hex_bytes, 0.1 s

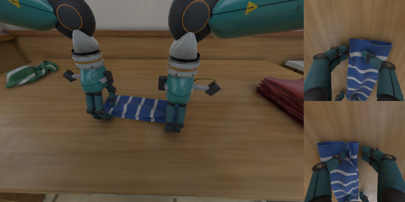R 61 237 200, 0 100 0, -17 0 -99, 37, tips 0 -27 145, 12 27 147, -12 27 147. L -143 238 241, 0 100 0, 13 0 99, 35, tips 0 26 145, 12 -26 147, -12 -26 147. Base. Head 0 40. Camera 1056, 0 64 77, 100 0 0

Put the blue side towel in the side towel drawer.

800800800800800800B05800800800800800800800800800800800800800800800B6C800800800800800800800800800800800800800800
